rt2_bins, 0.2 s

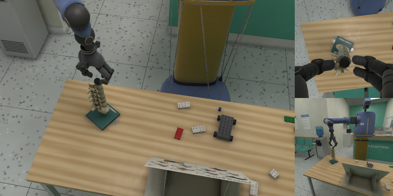R 525 -543 302, 0 3 -100, 30 95 3, 39, tips 0 -31 159, 15 27 160, -15 33 163. Base. Camera 1376 -249 1415, -56 -5 -83, -6 100 -1

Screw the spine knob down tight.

0 124 132 149 128 128 128 159 128 126 131 128 125 129 128 126 127 128 128 128
